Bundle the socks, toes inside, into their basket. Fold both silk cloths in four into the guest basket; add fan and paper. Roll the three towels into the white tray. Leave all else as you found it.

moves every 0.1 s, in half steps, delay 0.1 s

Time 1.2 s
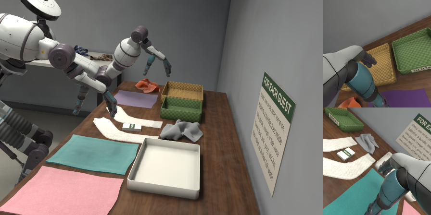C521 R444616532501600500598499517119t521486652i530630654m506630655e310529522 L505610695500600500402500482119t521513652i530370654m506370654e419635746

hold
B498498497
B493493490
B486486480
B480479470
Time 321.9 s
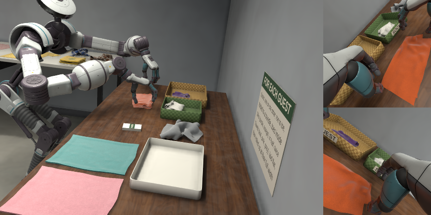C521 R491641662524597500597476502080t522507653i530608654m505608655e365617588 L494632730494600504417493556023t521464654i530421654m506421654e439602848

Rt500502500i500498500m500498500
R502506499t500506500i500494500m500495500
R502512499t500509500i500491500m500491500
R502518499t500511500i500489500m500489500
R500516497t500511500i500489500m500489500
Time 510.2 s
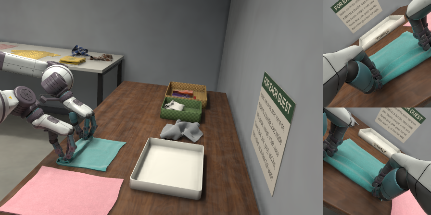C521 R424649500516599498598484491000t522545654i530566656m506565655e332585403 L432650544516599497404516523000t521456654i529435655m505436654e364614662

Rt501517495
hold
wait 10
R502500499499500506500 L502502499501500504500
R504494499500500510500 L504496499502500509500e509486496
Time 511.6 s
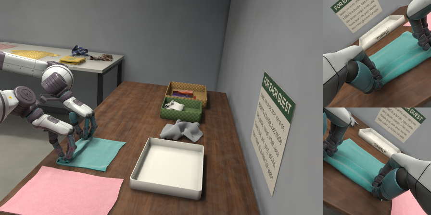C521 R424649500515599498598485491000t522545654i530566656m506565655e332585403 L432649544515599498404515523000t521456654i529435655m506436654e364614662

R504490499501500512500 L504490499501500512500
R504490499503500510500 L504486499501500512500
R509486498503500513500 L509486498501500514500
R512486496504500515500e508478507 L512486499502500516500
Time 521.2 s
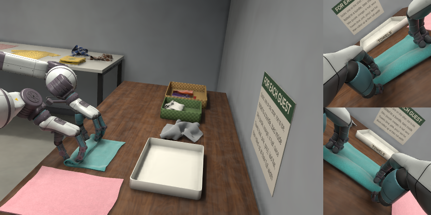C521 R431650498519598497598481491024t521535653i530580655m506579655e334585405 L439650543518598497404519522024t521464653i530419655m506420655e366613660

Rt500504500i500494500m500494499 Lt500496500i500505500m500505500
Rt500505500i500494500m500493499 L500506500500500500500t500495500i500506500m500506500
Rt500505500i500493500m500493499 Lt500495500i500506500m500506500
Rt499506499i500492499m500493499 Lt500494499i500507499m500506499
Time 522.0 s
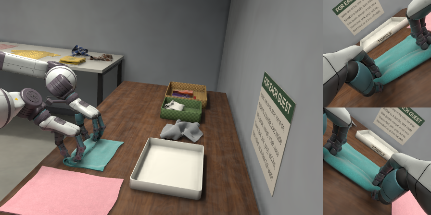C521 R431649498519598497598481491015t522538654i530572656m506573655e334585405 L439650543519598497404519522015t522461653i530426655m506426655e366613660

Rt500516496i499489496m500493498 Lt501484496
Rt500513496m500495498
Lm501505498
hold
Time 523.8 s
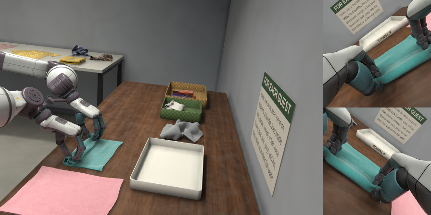C521 R431649498515599498598485492007t523543653i529570655m506570654e334583405 L440649543515599497404515523009t523457653i529428655m506427654e367612659

R509486498502500516500 L509484498502500516500
R510486497505500516500 L509486498502500516500
R513484497505502516500i500491497m500497499 L513484497501500517500
R512486496503500518500 L514486499502500519500
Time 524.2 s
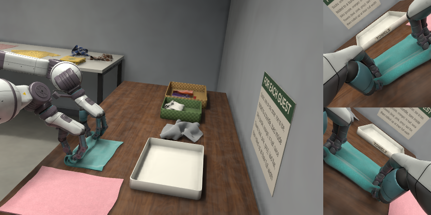C521 R432646498504600500600496491006t523543653i529569655m506569654e336580407 L441647543504600499403504523007t523456653i529429654m506428654e369609656

R513488497505500519500t500513496 L513488500502500519500
R513488497505500519500i500491497 L512488499502500519500
R516488498505500519500m501497499 L516488498500500520500
R519490495506500521500e517488519 L520490497500500520500
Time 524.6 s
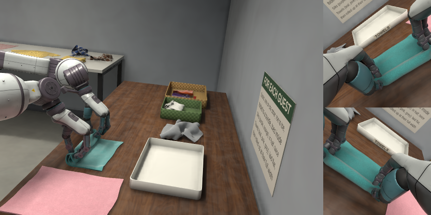C521 R435643498490599504599511491006t523543653i530569655m505568654e340577410 L443644543489599500403489523007t523456653i529429654m506428654e373605650

R522494496507500522500 L522494496500502523500i500508498m500504499
R524496495507498522500 L523496497500502523500
R522498496507498522500 L523496497500502523500
R522498496506500521500 L522496499501500522500t499487496i500508497
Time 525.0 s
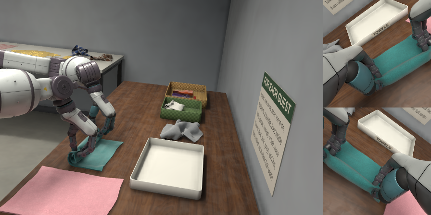C521 R438642497474596508596526493005t523543653i530569655m506568653e344577415 L447643542473596500406474524006t523456653i529430654m506429654e377604643

R520498497506500518500 L520498497500500520500m500504498e518486464
R519502495505500516500i500491497 L520504497501500517500
R519506495505498516500 L520506497499502516500
R519508495505498516500 L519506498499502516500
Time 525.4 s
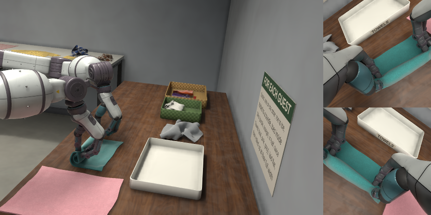C521 R442642496462592512592539495005t522543653i530568655m506568653e348578420 L450642541460592500411461524006t523457653i530431654m506430654e380602636

R520506497507500515500 L519504498499502516500
R519506495505500514500 L519506498499500516500m500503499
R516508498504498512500 L515508496500500513500
R513512497503498510500e515502523 L513512497500502510500
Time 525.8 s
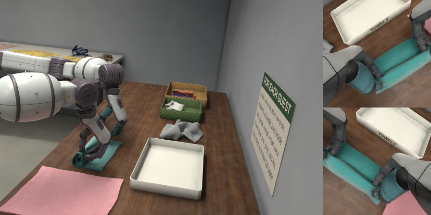C521 R445643496452586516587549497005t522543653i530568655m506568653e352580426 L454643541450586500416451525006t523457653i530431654m506430654e382601629

R512512499503500510500 L512512499500502510500
R512512499502500509500 L512512499500500510500
R512512499503500508500 L512512499500500510500
R512512499503498508500 L510512497500502507500
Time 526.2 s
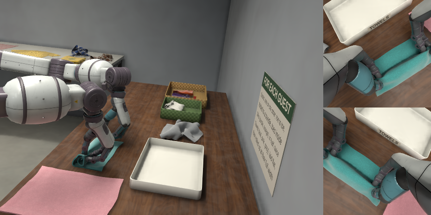C521 R447645496447583517584554499005t522543653i530568655m506568653e354581429 L456645541444583500420446525006t523457653i530431654m505430654e383601625

R508508497 L507508500501502504500
hold
R500498500500500500500
hold
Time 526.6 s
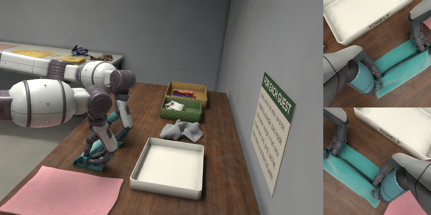C521 R449647495444581518582557500005t522543653i530568655m506568653e356583432 L457647540441581501422443526006t523457653i530431654m505430654e384601622

hold
R500500500500500497500i499492497 L502500499499498498500
R502496499500502493500t500508498i499497498m500502500 L503498500500498493500t499493498i500502499m500499500
R502494499496502488500t499498500i499507500m500510501 L503496500499498486500t498503499i500493500m500492500
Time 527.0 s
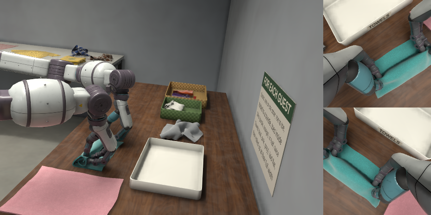C521 R449646496444581518582557500005t522543653i530568655m506568653e356583432 L457647540441581501422443526006t523457653i530431654m505430654e384602622

R503494500494502482500t499491500i500514500m500515501 L503496500499500483500t498510500i500487501m500487501
R504498499493502480500t499489500i500514500m500514501 L503498500498498481500t498512500i500487500m500488500
R504500499495502481500t500491500i500511500m500508500 L504498499500498480500m500493501
R504500499494502482500t500496500i500504500 L503498498500498480500t500504500i500497500e493496530
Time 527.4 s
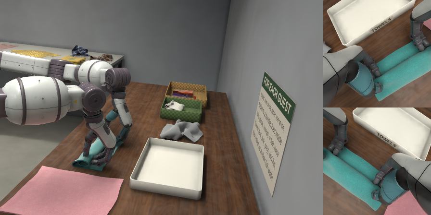C521 R450646495455588515589546497028t521534653i530582654m506583654e353581427 L458646540452588499415454525028t521466653i530418654m505418654e382603628

R504500499494502482500 L504498499500498480500
R504498502495500481500i500499500m500499500e489488483 L504498499500498480500
R506498501495500481500t500501500 L506500501500500480500t500499500
R504498499494500479500 L504500499500500480500
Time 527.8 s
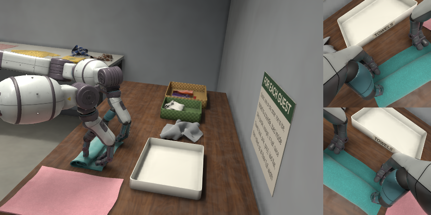C521 R452646495467594512594534495031t521532653i530584654m506584654e350579423 L460646540465594499409466524031t521468653i530416655m505416655e381602634

R504500499495502481500 L506500498498498481500
R504502499495502481500 L504500499498498481500
R506502498495502481500 L504500499500500480500
R504502499495500481500 L504500499500500480500
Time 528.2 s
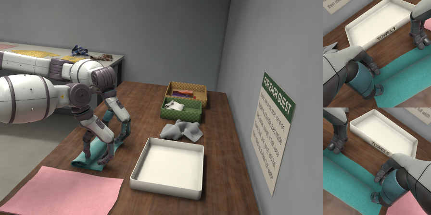C521 R453646495480598508598520492030t521533653i530583654m506583654e348579419 L462646540479598498405480523030t521467653i530416655m505416655e379604638

R504500502494500482500 L504502499499498483500
R503500500496500488500 L503502500499498488500
hold
hold
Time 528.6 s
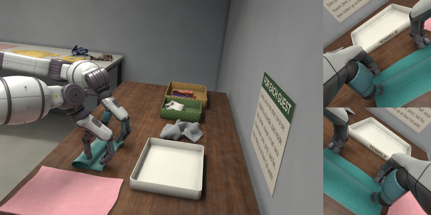C521 R454646495490599505599510492030t521533653i530583654m506583654e346579418 L463646540489599498403490523030t521467653i530416655m505416655e378605641

hold
R496494501498500494500t500496500i500504500m500505500 L497494500500500493500t500504500i500496500m500496500
R490486503496500485500t500494500i500506500m500506500e485486484 L493486500501500484500t500506500i500494500m500494500
R485482504495500481500 L487482503500500480500i500495500
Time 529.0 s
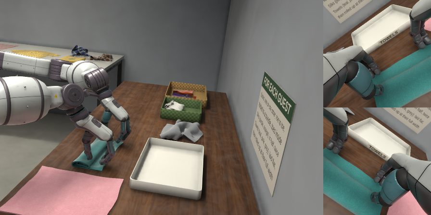C521 R454645495493600504599507492034t521531653i530585654m506585654e345578416 L463646539492600498403493523034t521469653i530415655m505415655e377605642

R484480505495500481500 L484482502500500480500
R475492504496502485500 L475492504499500486500
R466496506496500488500 L467498503499500488500
R459500506496500491500 L459500506500500490500e484504532
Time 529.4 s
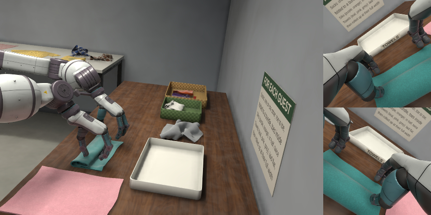C521 R451642495505600502599496491042t521527653i530589654m506589654e342577413 L460643540504600498403504523042t521473653i530411655m505410655e375605646

R458498507496500491500 L456500506500500490500e486502531
R458500507498500491500 L458498507500500490500e485502529
R460502508498500491500 L459502506501500492500
R472508503498500494500 L471508505501500494500
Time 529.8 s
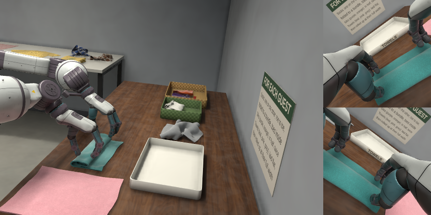C521 R442642497513599499599487491042t521527653i530589654m506589654e337578408 L451643541512599497403513522042t521473653i530411655m505410655e371607654

R482518503499500496500 L481518502499500496500
R488522501499500496500e498506497 L491522502499500496500
R490524503 L491524502499500496500
R494518502499500498500 L494518502
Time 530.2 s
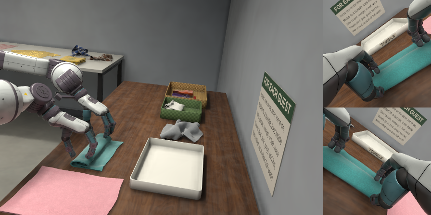C521 R438646497517599498598483491042t521527653i530589654m506589654e336580407 L447646542516599497404517522042t521473653i530411655m505410655e369610656

R497512500 L498512501
R499512498 L500512500
R502514499 L500514500e499498498
R502514499 L500514500
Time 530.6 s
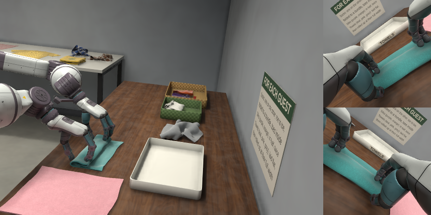C521 R438648497517599498598483491042t521527653i530589654m506589654e336581407 L447649542517598497404518522042t521473653i530411655m505410655e368611657

R500510500 L500512500
R500510500m499501500
Lm501500500
hold
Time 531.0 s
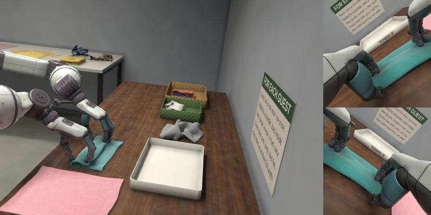C521 R438649497517599498598483491042t521528653i530590654m505589654e337582407 L447650542518598497404518522042t521473653i530411655m506410654e368611657

Rt501499501m500500501 Lt500501501
Rt501500501i500499501m500499501 Lt500499501i500502500m500502500
Rt501504500i500496500m500496500 Lt500496500i500505500m500505500
Rt501505500i500495500m500495500 Lt500495500
Ri500493500m500494500 Lt500494500i500505500m500505500
Rt500504500m500495500 Li500506500m500505500
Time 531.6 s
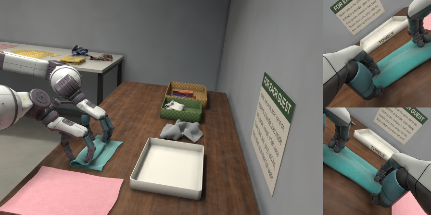C521 R438649497517599498598483491036t521530653i530587655m505586655e337582407 L447650542518598497404518522035t521469653i530414655m506414655e368611657

Rt500504500i500494500m500495500 Lt500496500i500506500m500505500
Rt500504500i500493500m500494500 Lt500495500i500506500m500505500
Rt500504500i500492499 Li500507500m500505500
Rt500504500i500492499m500494500 Lt500495500i500507500m500505500
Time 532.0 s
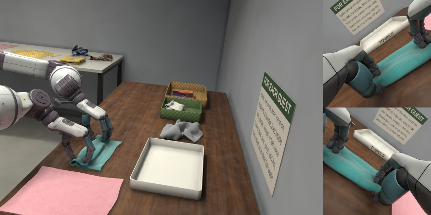C521 R438649497517598498598482491025t522535653i530580655m506580655e337582407 L447650542518598497404518522024t521464654i530420655m506418655e368611657

Rt500504500i500492499m500494500 Lt500495500i500508499m500506500
Rt500504500m500494500 Lt500495500i500509499m500506500
Rt499505500i500493500m500494500 Lt500494500i500509499m500506500
Ri500498499m500493499 Lt500493499i500503499m500502499
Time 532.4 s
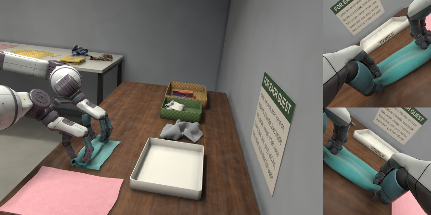C521 R438649497518598498598482491017t522538654i530575655m505576655e337582407 L447649542518598496404518522016t522460654i530426656m506423655e368611657

Rt499506500i500499499m500499499 Lt500492499
Rt499504500 Lt500494498i500506498m500503499
Rt500506498i500492498m501496498 Lt500491497i500511498m500505499
Rt500510496i500489497m501494498 Lt501487495i499514496m500507498
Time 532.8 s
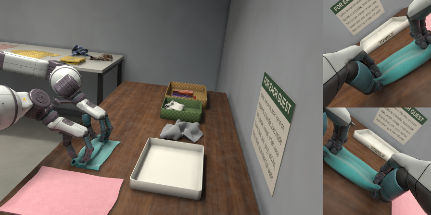C521 R438649497518598498598482491015t522541654i530575655m505576655e337582407 L447649542518598497404518522013t522457654i530426656m506423655e368611657

Rt500514495i500486497m501492498 Lt501486496m500507498
Rm500493498 Li499512496
L501510502
hold
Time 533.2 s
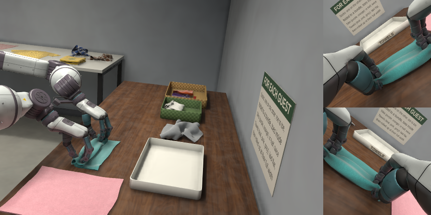C521 R438649497518598498598482491009t523543653i530571655m506572654e337582407 L447649542518598496404518522009t522456653i530428656m506425655e368611657

Lt501487496
Li500512496
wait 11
R502502499501500504500 L503502500501500504500
R506494498500500507500 L503496500502500509500
R509488498502500509500 L504490499502500509500
R510484497502500509500 L504486499502500509500
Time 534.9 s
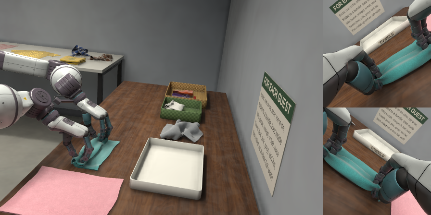C521 R439648497515599498598485491008t523543653i530571655m506572654e337581408 L447649542515599497404515522008t522456653i530428655m506426654e369610656

R510476497500500507500 L507476500502500509500
R512470499500500507500 L510470500502500509500
R512468499502500509500e506472508 L512468499502500509500
R512468499502500509500e506472508 L510468497502500509500
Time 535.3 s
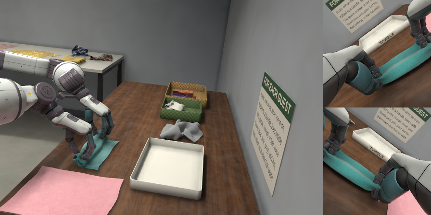C521 R440643497509600499599491491008t523543653i530571655m506571654e338577409 L448644542509600498403509523008t522456653i530429655m506427654e371607653

R513466497500500507500m500496499 L513466497500500507500
R509472498500500507500 L510470500502500506500
R506480498 L507480500501500504500
R503492500500500503500t500513496 Li499511496
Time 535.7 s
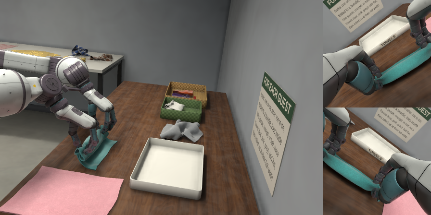C521 R442638496505600500599495491008t523543653i530571655m505571654e339574410 L450638541504600499403504523008t522456653i530429655m506427654e373604651

hold
Ri499490496
hold
R500498500 L500498500
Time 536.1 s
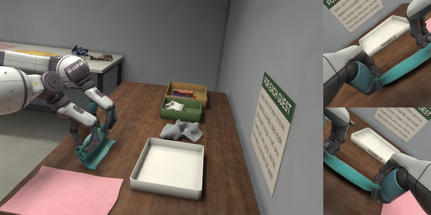C521 R443637497503600499600497491008t523543653i530570655m505571654e340573411 L450637541503600499403503523008t522456653i530429655m506427654e373603651

R506484498501500502500 L507484500501500502500e505484496
R515468496i500490497 L514468499
R520458497501500504500 L518458497500500503500
R520460497 L518460497501500504500
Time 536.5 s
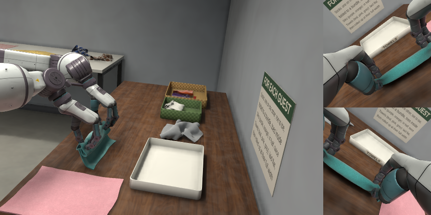C521 R445632496502600500600498491008t523543653i530570655m505571654e340571412 L452632541502600499403502523008t522456653i530429655m506427654e375600649

R520460497500500503500 L519458498
R522460496m501496498e506476511 L520460497500500503500
R532466493501500502500 L529466495
R545474493 L542474493
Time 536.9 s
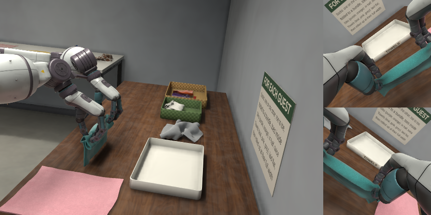C521 R450623495500600500600500491008t523542653i530570655m506570654e342567414 L457624540500600499403500523008t522456653i530429655m506427654e377595645

R551484491 L551484494
R554484491 L555482493
R552480493 L552480493502500499500
R550478492e521490527 L550476492e516478468
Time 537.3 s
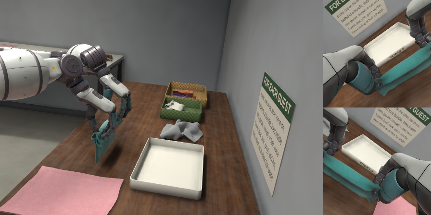C521 R459620494499600501600501491008t523542653i530570655m506570654e345567418 L466621539499600500403499523008t522456653i530429655m506427654e379594640

R548478491499500498500e520488530 L550478492e514478469
R547480492e519490528 L548480494
R532484496 L532488496
L512496499
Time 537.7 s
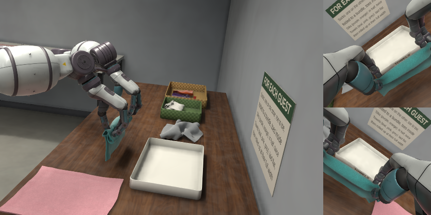C521 R469616492500600500600500491008t523542653i530570655m506570654e350565424 L476617537499600500403499523008t522456653i530429655m506427654e382590633

hold
hold
R500500500
hold
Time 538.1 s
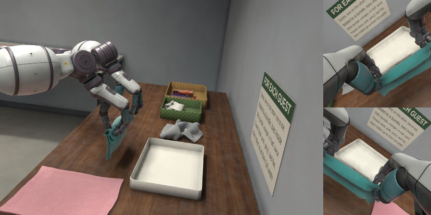C521 R469616492500600500600500491008t523542653i530570655m506570654e350565425 L476616537500600500403500523008t522456653i530429655m506427654e383589632

hold
B502499500
B510498500
B522496500
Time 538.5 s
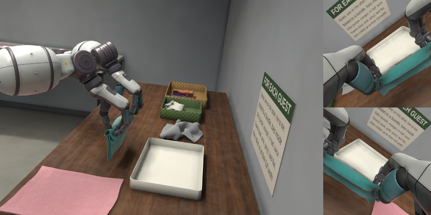C521 R470615492500600500600500491008t523542653i530570655m506570654e352565424 L477616537500600500403500523008t522456653i530429655m506427654e384589632

B536494500
B548492500
B558491500
B564490500
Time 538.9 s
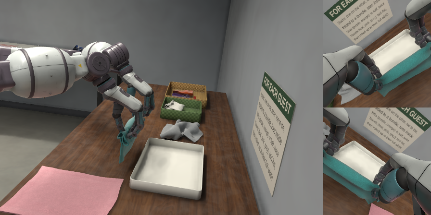C521 R488616486500600500600500491008t523542653i530570655m506570654e369565419 L495616531500600500403500523008t522456653i530429655m506427654e401589626

B566489500
B566489500
B562490500
B556491500
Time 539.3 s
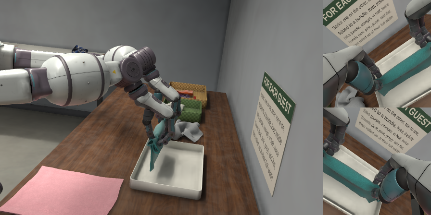C521 R514616478500600500600500491008t523542653i530570655m506570654e395565411 L521617523500600500403500523008t522456653i530429655m506427654e427589618

B547492500
B535494500
B522496499
hold
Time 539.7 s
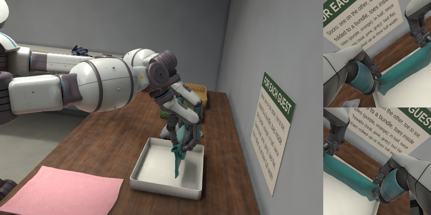C521 R530617473500600500600500491008t523542653i530570655m506570654e410565406 L537617518499600500403499523008t522456653i530429655m506427654e442589613

hold
hold
hold
hold
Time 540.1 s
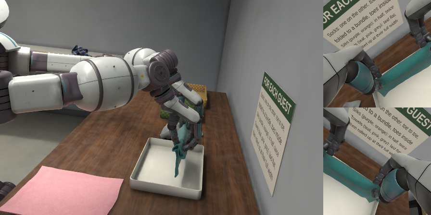C521 R528615473500600500600500491008t523542653i530570655m506570654e410565406 L535616518500600500403500523008t522456653i530429655m506427654e442589613

hold
hold
hold
hold
